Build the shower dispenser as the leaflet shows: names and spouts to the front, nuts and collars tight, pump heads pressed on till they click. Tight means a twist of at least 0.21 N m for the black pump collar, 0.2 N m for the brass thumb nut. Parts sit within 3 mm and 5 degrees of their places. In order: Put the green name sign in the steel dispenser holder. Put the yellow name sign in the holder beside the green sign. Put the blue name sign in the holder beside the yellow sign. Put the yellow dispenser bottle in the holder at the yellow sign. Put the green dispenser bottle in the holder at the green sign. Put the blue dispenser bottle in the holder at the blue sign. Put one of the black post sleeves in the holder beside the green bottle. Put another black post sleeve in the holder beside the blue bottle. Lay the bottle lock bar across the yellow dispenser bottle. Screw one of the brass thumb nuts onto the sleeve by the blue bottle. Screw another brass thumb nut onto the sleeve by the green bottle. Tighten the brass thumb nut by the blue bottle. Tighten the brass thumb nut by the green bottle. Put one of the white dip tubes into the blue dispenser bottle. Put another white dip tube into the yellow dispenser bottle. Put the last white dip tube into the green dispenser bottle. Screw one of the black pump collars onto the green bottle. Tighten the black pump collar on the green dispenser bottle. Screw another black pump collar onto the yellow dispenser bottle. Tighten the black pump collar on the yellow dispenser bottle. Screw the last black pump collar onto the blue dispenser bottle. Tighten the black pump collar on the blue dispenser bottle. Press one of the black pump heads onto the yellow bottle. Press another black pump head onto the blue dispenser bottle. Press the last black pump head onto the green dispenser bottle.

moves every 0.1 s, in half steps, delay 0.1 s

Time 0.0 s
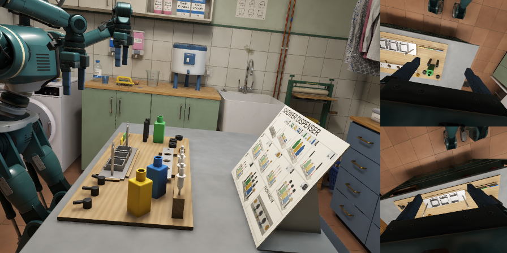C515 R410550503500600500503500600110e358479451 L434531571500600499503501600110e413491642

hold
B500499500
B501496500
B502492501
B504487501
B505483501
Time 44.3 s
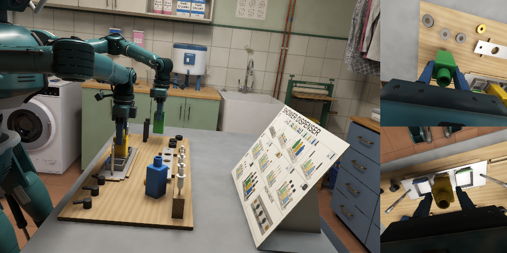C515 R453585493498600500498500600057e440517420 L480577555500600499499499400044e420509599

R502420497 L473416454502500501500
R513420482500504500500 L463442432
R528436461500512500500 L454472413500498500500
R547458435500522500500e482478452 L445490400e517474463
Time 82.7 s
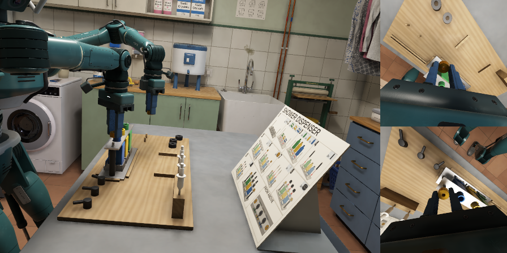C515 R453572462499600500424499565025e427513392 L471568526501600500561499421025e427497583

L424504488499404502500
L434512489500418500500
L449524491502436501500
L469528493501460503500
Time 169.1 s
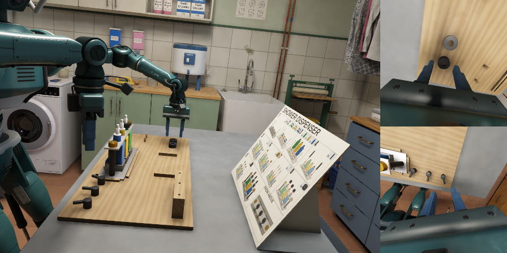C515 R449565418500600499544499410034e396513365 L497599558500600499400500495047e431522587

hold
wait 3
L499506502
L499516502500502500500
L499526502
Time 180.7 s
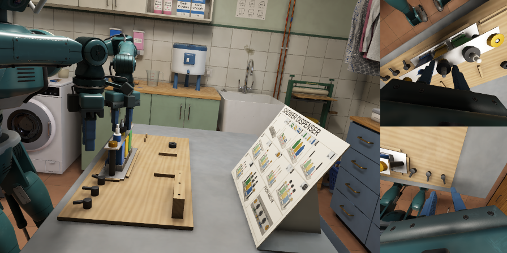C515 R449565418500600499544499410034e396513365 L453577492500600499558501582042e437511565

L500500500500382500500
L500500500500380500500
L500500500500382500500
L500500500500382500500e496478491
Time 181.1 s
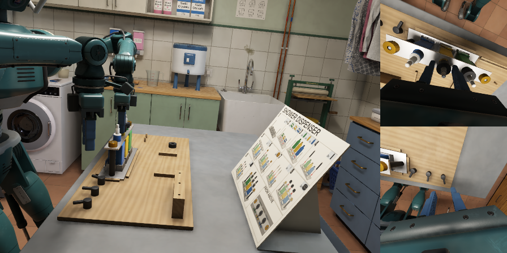C515 R449565418500600499544499410034e396513365 L453577492500600499475501597042e437508564

L500500500500382500500
L498500499500382500500
L497500501500382500500
L500500500500384500500
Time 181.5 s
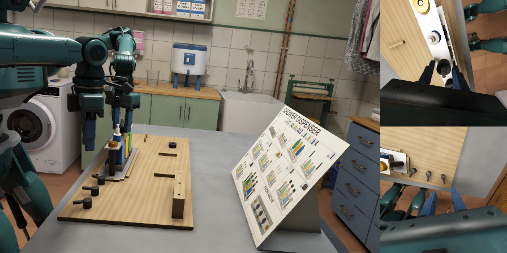C515 R449565418500600499544499410034e396513365 L453577492500600500409500541042e436504563

L500500500500382500500e494476490
L500500500500382500500
L500498500500382500500
L500500500500382500500
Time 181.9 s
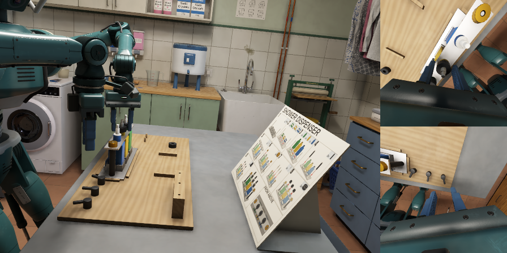C515 R449565418500600499544499410034e396513365 L453577492500600499410500456042e435499561

L500500500500384500500e491474488
L500500500500402500500
L500498500500424500500
L500500500500458500500
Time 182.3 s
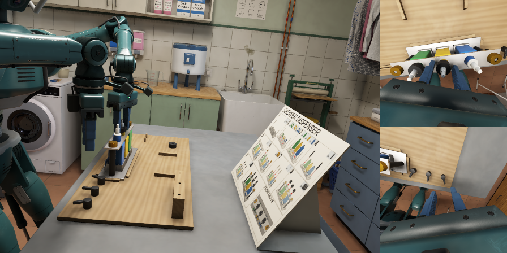C515 R449565418500600499544499410034e396513365 L453577492500600499472499404042e433494559

hold
L500500500500498500500
hold
hold
L500500500500500500460
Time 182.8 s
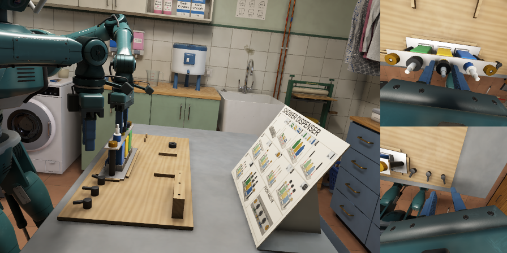C515 R449565418500600499544499410034e396513365 L453577492500600499491499400042e433493559

L500500500500500500460
L500500500500500500464
hold
L500500500500506500500
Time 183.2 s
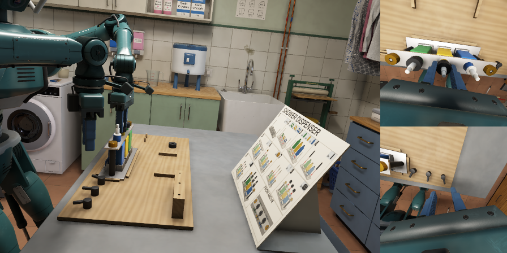C515 R449565418500600499544499410034e396513365 L453577492500600499491499400032e433493559

L500500500500532500500
L500500500500562500500
L500500500500592500500
L500500500500610500500e507520509
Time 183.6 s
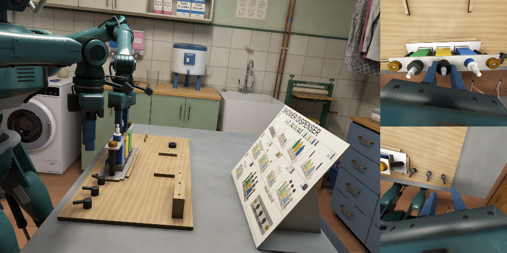C515 R449565418500600499544499410034e396513365 L453577492500600499468499405031e433495559

L500502500500614500500
L500500500500618500500
L500500500500618500500
L500502500500618500500
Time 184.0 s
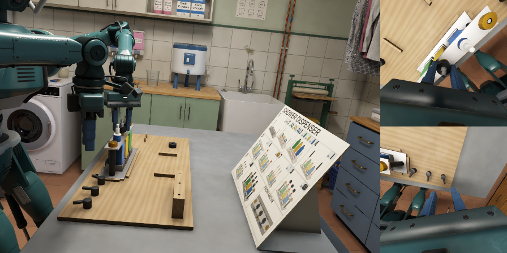C515 R449565418500600499544499410034e396513365 L453577492500600500408500462031e435500561

L500502500500618500500e504516505
L500500500500618500500
L500500500500618500500
L500502500500618500500
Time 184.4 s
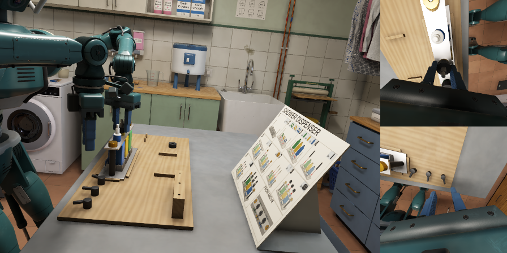C515 R449565418500600499544499410034e396513365 L453578492501600500412500548031e436504563

L500502500500616500500e502512504
L500500500499616502500
L500500500499618502500
L498502499500618500500
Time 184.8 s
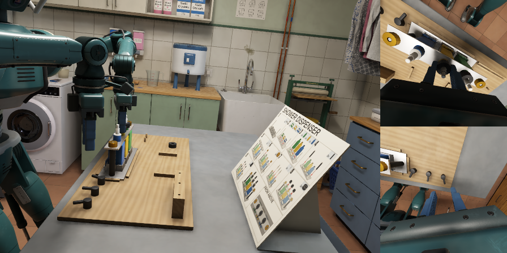C515 R449565418500600499544499410034e396513365 L453578492501600500481500598031e437508564

L498502499500618500500
L498500499499614502500e502510501
L500500500499598502500
L498500499499580502500
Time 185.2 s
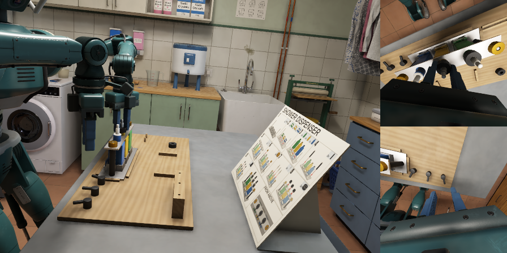C515 R449565418500600499544499410034e396513365 L453578492501600499563500577031e437511565

L498500499500546500500
hold
hold
hold
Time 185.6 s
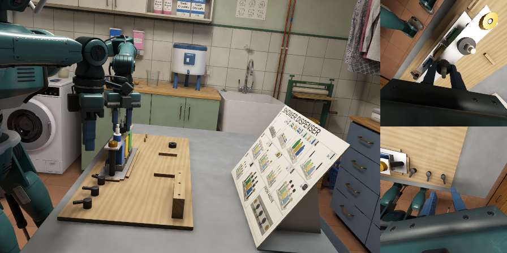C515 R449565418500600499544499410034e396513365 L453578492501600499588500548031e438512565

L500500500501500503511
hold
hold
hold
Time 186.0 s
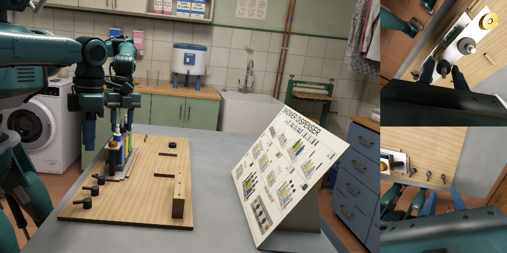C515 R449565418500600499544499410034e396513365 L453578492500600500588500548042e438512565

L500500500500480500500
L500500500500444500500
L500500500500412500500
L500500500501394498500e498484496
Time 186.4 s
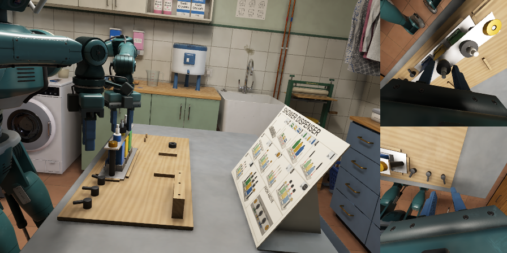C515 R449565418500600499544499410034e396513365 L453578492500600499577500564042e438512565

L500500500501384498500
L500500500500382500500
L500500500500382500500e498484496
L500500500500382500500
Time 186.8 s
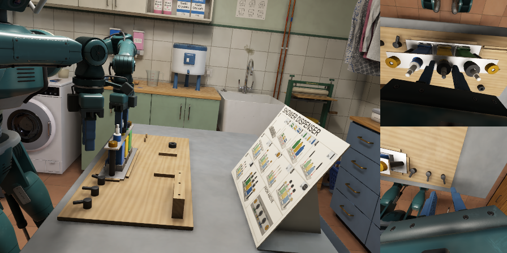C515 R449565418500600499544499410034e396513365 L453578492500600500503500600042e437509564

L500500500501384498500
L500500500500382500500
L500500500498382499500e496480495
L500500500500382500500
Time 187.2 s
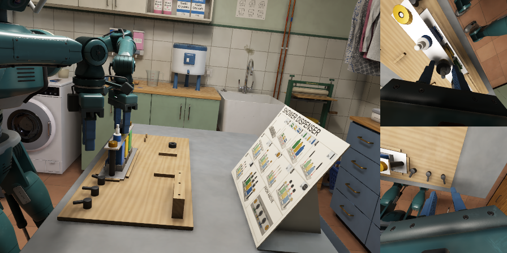C515 R449565418500600499544499410034e396513365 L453578492500600500425500566042e437506563

L498500499500384500500
L500500500501382498500
L500498500500380500500e493474489
L500500500500382500500
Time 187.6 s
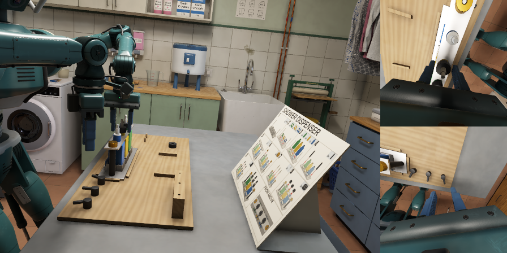C515 R449565418500600499544499410034e396513365 L453578492500600500401500484042e436502562

L500500500500384500500
L500500500500382500500
L500500500500382500500
L500498500500382500500e490472485
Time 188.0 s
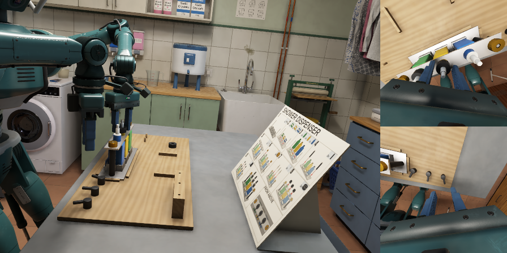C515 R449565418500600499544499410034e396513365 L453578492500600500450499413042e434497560

L500500500500388500500
L500500500501398498500
L500500500501428498500
L500500500500464500500
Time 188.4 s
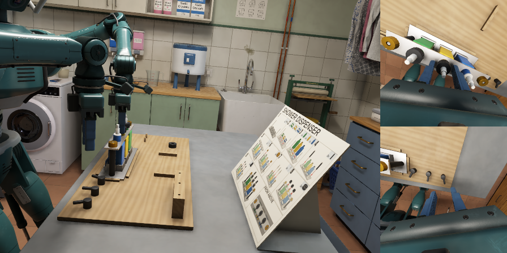C515 R449565418500600499544499410034e396513365 L453578492500600499530499405042e432491557

L500500500
hold
hold
L500500500500502500460
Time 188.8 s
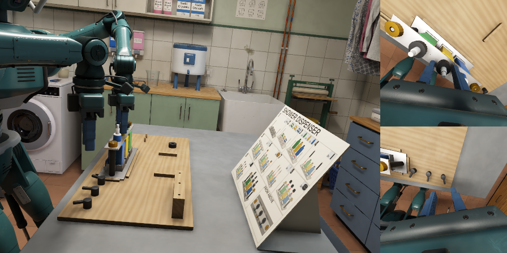C515 R449565418500600499544499410034e396513365 L453578492500600499545499411042e432490556

L500500500500500500460
L500500500500500500461
hold
hold
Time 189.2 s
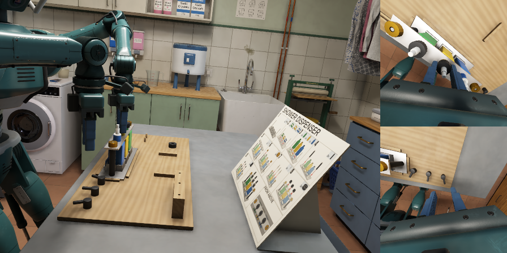C515 R449565418500600499544499410034e396513365 L453578492500600499545499411031e432490556

hold
L500500500500514500500
L500500500500540500500
L500500500500572500500
L500500500500598500500
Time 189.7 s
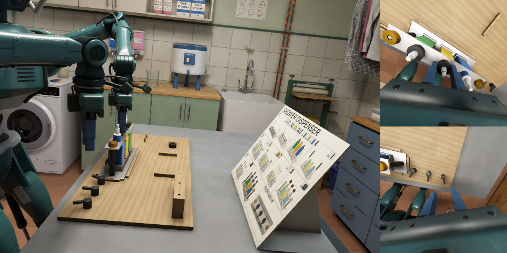C515 R449565418500600499544499410034e396513365 L453578492500600500525500403031e432491557

L500500500500612500500e509522512
L500500500500618500500
L500500500500618500500
L500502500499616502500
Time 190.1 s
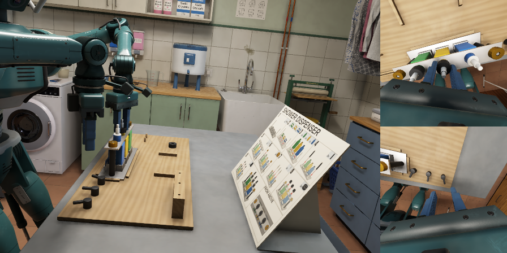C515 R449565418500600499544499410034e396513365 L453578492500600500445500417031e434496560

L500502500499618502500
L500500500500618500500e503516506
L500500500500620500500
L500500500500618500500
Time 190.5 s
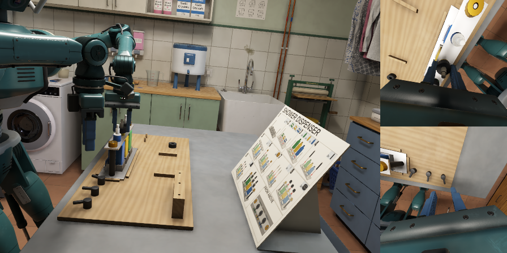C515 R449565418500600499544499410034e396513365 L453578492500600500400500491031e436501562

L500500500499616502500
L500502500499618502500e504516505
L500502500499618502500
L498500499500618500500
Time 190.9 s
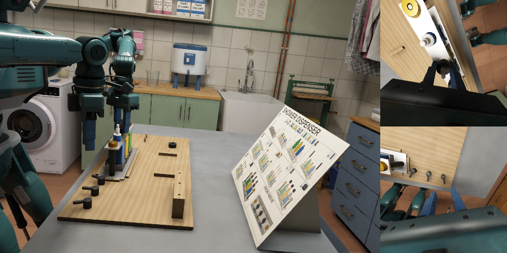C515 R449565418500600499544499410034e396513365 L453578492500600500429500570031e436506563

L498500499500620500500
L498500499499620502500
L500500500499608502500e501512505
L500502500500588500500
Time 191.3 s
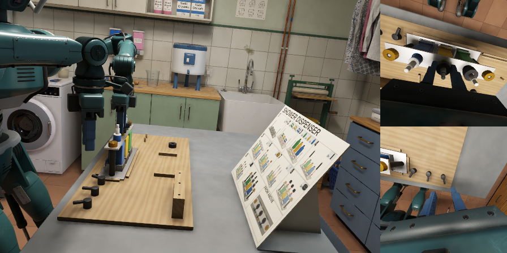C515 R449565418500600499544499410034e396513365 L453578492500600499508501600032e437510564

L501502498500558500500
L500502500500530500500
hold
hold
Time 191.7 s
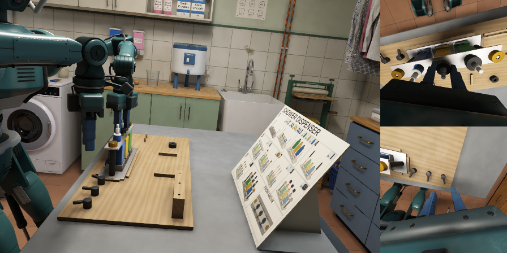C515 R449565418500600499544499410034e396513365 L453578492500600499542500591032e437511565

L500500500500502500515
hold
hold
hold
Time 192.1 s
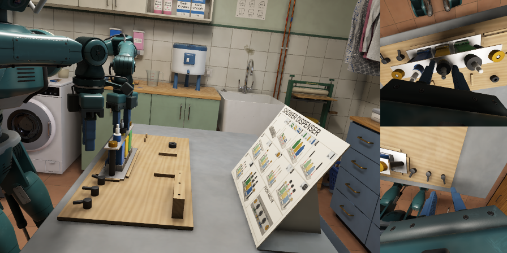C515 R449565418500600499544499410034e396513365 L453578492500600499542500591046e437511565

hold
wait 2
L500492500
L500478500
L500452500
